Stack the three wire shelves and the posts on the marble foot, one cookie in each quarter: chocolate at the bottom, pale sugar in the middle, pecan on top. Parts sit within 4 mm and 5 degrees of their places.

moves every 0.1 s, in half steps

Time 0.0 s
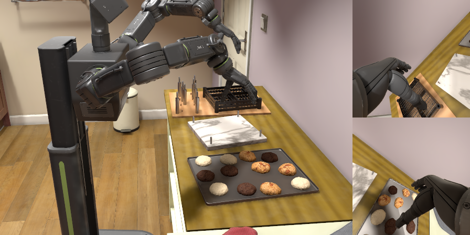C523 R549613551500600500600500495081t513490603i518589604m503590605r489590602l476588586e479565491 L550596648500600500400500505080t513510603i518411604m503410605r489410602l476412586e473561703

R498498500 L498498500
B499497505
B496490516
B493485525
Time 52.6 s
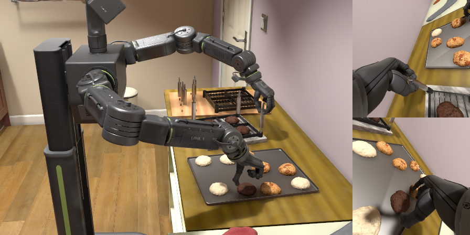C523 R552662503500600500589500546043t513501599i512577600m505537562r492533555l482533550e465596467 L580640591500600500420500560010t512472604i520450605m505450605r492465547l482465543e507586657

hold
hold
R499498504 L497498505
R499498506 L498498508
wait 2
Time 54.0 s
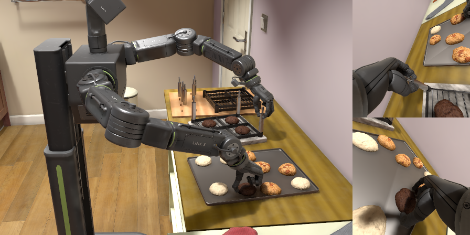C523 R552669504500600500589500545043t513501599i512577600m505537562r492533555l482533550e467597468 L579645592500600500420500560010t512472604i520450605m505450605r492465547l482465543e508588658

hold
R498500502 Li499507498m501506498r500499499
hold
hold
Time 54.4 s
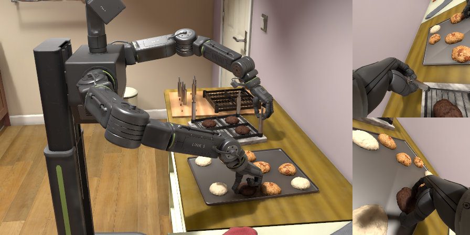C523 R552669504500600500589500545043t513501599i512577600m505537562r492533555l482533550e467598468 L579646592500600500420500560010t512473604i520450605m506449605r492464547l482465543e508589658

R500504502t500505495i500495494 Lt500494498i499503499m499503499
R500510502t500506494 L498496502t500499500i500499500m499500500r500501500
R498512502t500505494i500496494 Lt500501500m499499500
R498510502t500504496i501496496 L497492503t500501500i500498500m500498500
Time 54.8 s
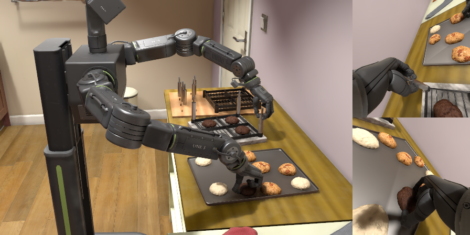C523 R552671504500600500589500545035t513506594i512572594m505537562r492533555l482533550e467598468 L579646592500600500420500560012t512474604i520449605m505449605r492465547l482465543e508589658

Rt500500502i500499501 L497478503t500502500i500498500m500498500
Rt500503503i501496502m500500499r500500499l500500499 L497460503t500502500i500497500m500497500e497478497
Ri500495501m500500497r500500497l500500498 L494430507t500505500i500494500m500494500r500501503l500500502
R498502502t500505500i500494499 L486410515l500501503
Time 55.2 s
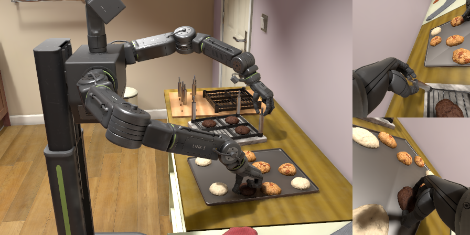C523 R552671504501600500589500545034t513507595i513571595m505537561r492533554l482533549e467598468 L579640592500600500420500560019t512477604i520446605m505445605r492465547l482465543e507585658

R498498502m500500497l500500498 L468412542i500496500r500501506l500502505
R498492502m500500497r500500498l500500498 L445430570500498500500
R496478507r500500498 L430452593500496500500t501501500l500500502e450458604
R494464517500498500500 L419472605r500500502l501500501e440468612
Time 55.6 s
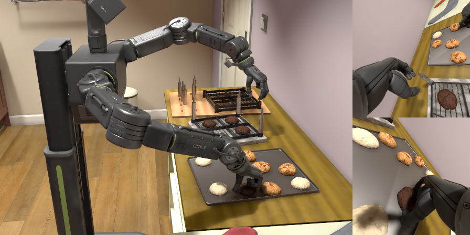C523 R552670504500600500589500545034t513507594i512570594m505537557r492533551l482533547e467598468 L572628601501600500419500559025t512480604i520442605m505441605r492466553l482467548e501577670

R490452545500494500500m500500498r500501498l500501498 L414486610500496502500r500500502l501500501e432480612
R487448575500490500500 L414498612500496502500e426494611
R485454603500486500500 L414506612500496502500l500500502
R483462621500484500500 L415514612500496502500r500500501l500500501
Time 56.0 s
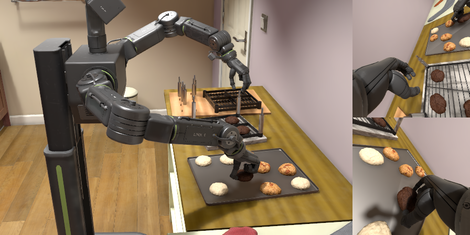C523 R550662515500600500587500549034t513507594i512570594m505537555r492534550l482534545e468595469 L558626620501600500418501557026t513480604i520442605m505441605r492466555l482467549e489575689

R481468629500482500500 L415518612502496502500
R479470633500482500500 L416520610502496502500
R479470633500482500500 L414518608502496502500
R477470630500482500500e561476546 L414520608500496502500e393544576
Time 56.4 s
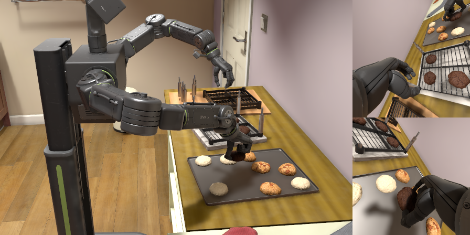C523 R547657537500600499581500558034t513507594i512570594m505537555r492534550l482534545e476593474 L545629638501600500416501555026t513480604i520442605m505441605r492466556l482467550e473581706

R479470631502482500500e564474553 L414520610500496502500
R479472631502482500500e565472560 L414520608500496502500
R479476631502482500500 L414520608502496502500
R479484631500482500500 L414520608502496502500
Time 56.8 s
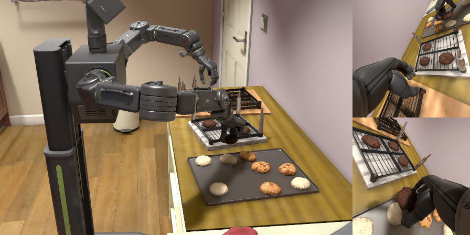C523 R544653559500600500575500566034t513507594i512570594m505537555r492534550l482534545e487588483 L531632657501600500415501553026t513480604i520442605m505441605r492466556l482467550e453591717

R479500631500482500500 L414520608502496502500
R480518627500482500500 L417520606500496502500
R482534619502484500500e562516588 L420518603500496502500
R482542607502486500500e555520586 L424518594502496502500
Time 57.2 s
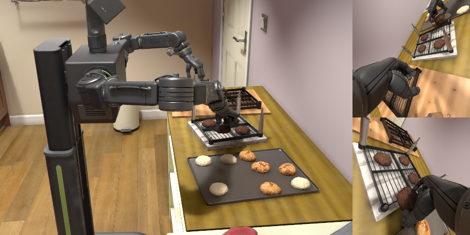C523 R541655581499600499568501574034t513507594i512570594m505537555r492534550l482534545e498588497 L517636675500600499414501551026t513480604i520442605m505441605r492466556l482467550e432605720

R485536585502488498500 L438512574502496500500
R489526559502490498500 L455510554
R493514531 L473504529
L487502513e491514496
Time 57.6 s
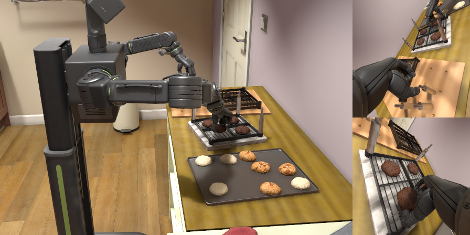C523 R539660593499600500563501578034t513507594i512570594m505537555r492534550l482534545e504591507 L509638686500600500413501549026t513480604i520442605m505441605r492466556l482467550e420613718

hold
hold
hold
hold
hold
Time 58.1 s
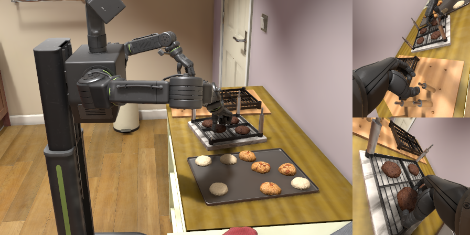C523 R539660593500600500563500578034t513507594i512570594m505537555r492534550l482534545e504591507 L508638686500600500413500549026t513480604i520442605m505441605r492466556l482467550e420614717

R498500498 L497498495
R499500496 L497498493
R499500494 L497498493
hold
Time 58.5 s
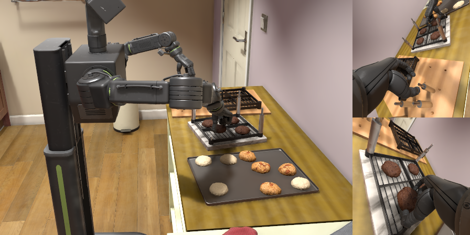C523 R539660593500600500563500578034t513507594i512570594m505537555r492534550l482534545e504592507 L508638686500600500413500549026t513480604i520442605m505441605r492466556l482467550e420614717

hold
L498498498
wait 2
R496510499 L498510498
R496524499 L498522498500498500500
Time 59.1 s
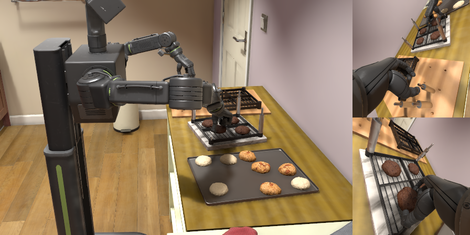C523 R539661593500600500563500578034t513507594i512570594m505537555r492534550l482534545e504592507 L508639686500600500413500549026t513480604i520442605m505441605r492466556l482467550e420614717

R496530499 L498538498
R496528499 L498548498
R496520499 L497552497
L497548497500500500500
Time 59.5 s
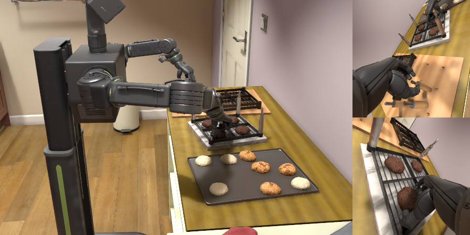C523 R539666593500600500563500578034t512507594i512570594m505537555r492534550l482534545e504595507 L509647685500600500412500548026t513480604i520442605m505441605r492466556l482467550e418614717

L497540497e498506498
L498530500
L498518500
hold
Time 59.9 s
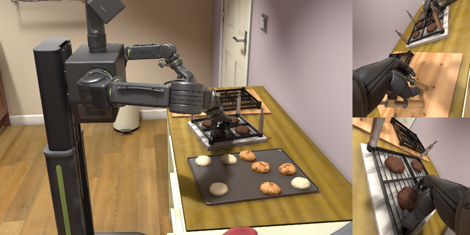C523 R539666593500600500563500578034t512507594i512570594m505537555r492534550l482534545e504595507 L508652686500600500412500548026t513480604i520442605m505441605r492466556l482467550e418615717

hold
L498498498
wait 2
R498498498t500502500i500498500 L498500498t500495500i500504500m500505500
R498496498t500501500i500499500 Lt500491500i500509500
R498494498t500499501i500501501 Lt500493500i500504500m500505500
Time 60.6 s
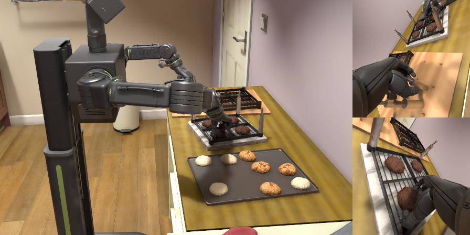C523 R539666593500600500563500578034t512507594i512571594m505537555r492534550l482534545e504595507 L508652685500600500412500548019t513476604i520445605m505445605r492466556l482467550e417615717

R498492498t500498502i500502502 Lt500497500i500504500m500505500
R498490498t500498503i500502504 Lt500499500m500502500
R498488498t500497504i500503504 Lt500497499i499502500m500502499r500500499
R498476498i500504504m500500503r500500502l500499502 L498494498t501491497i499504499m500503498r500500498l500500498
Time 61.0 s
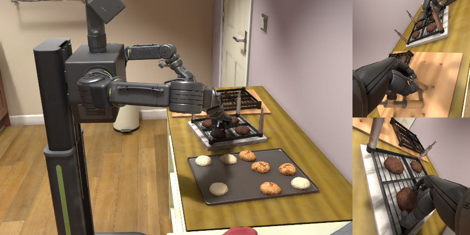C523 R539664593500600500563500578039t512504597i512574598m505537555r492534550l482534545e504595507 L508652685500600500412500548013t513474604i520449605m505448605r492466555l482467550e417615717

R499460494t500498502m500500505r500500503l501498502 L498488498t501488496i499505498m500504498r500500497
R500438473500502500500m500500505l501498503e484458478 L499472496i499506498l501500498
R504428448t500499501m500500504r499500503 L500458490500502500500t501489497i499507498m500506498r500500498l501499498
R507448413500504500500 L503436468500506500500r500500498
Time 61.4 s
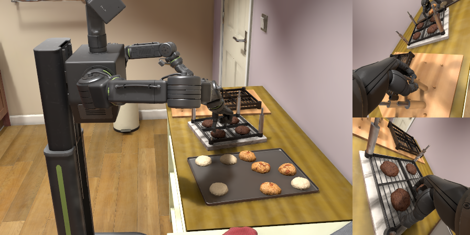C523 R540656590500600500563500577042t512502599i512577600m505537561r492534553l483532548e502589503 L509649685500600500413500548010t513472604i520449605m505448605r492466553l483467547e418615717

R511480386500506500500t500499500l500500501 L508422444500510500500t501488496r500500498l500500498
R513512370500506500500m500500501r500500502 L515420415500514500500m500506497r500500498l500500498
R514530366500506500500e440516419 L519428396500516500500r500500498
R512538372500506500500l500501501 L520434384500518500500r500500498l500500498
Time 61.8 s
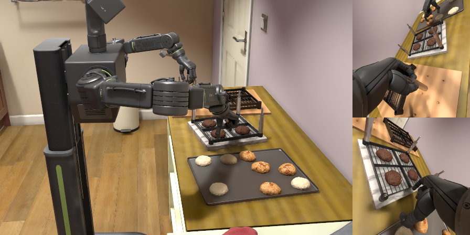C523 R542655570500600500566500575043t512501600i512577600m505537562r492534555l482532549e492589489 L511636673500600500416500555010t513472604i520450605m505448605r492466550l482466545e427608719

R510538383500506500500 L521438380500520500500
R506530407 L519438377500520500500
R503522431498504500500l500500501 L521440378498520500500r500499499l500499499e604410482
R503512460 L521440378498520500500
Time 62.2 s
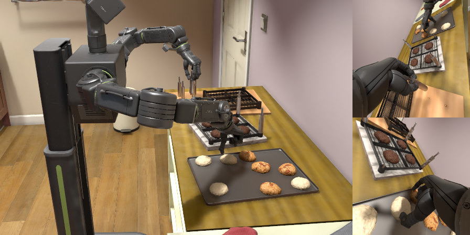C523 R544661553500600500568500573043t512501599i512577600m505537562r492534556l482533550e484593480 L515626653499600501423499564010t513471604i520450605m505448605r492466549l482466544e445595719

L521442378498520500500
L522454374498522500500
R498500500500500500500 L523468370498522498500r499499499l500499499
L523490368498522498500e604430429
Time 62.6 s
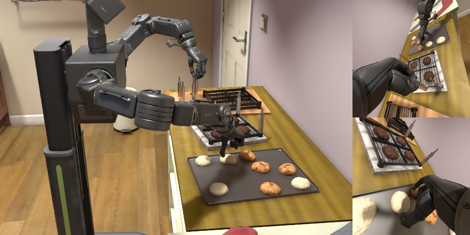C523 R544661550500600500568500573043t512501599i512577600m505537562r492534556l482532550e483593479 L519618632499600501432499573010t513471604i520450605m505448605r492465548l482465543e462579711

L523510368498522500500e604442419
R498498500 L525522368498522500500e602456412
L525530368498522500500e601470406
L525530368498522498500e596482399
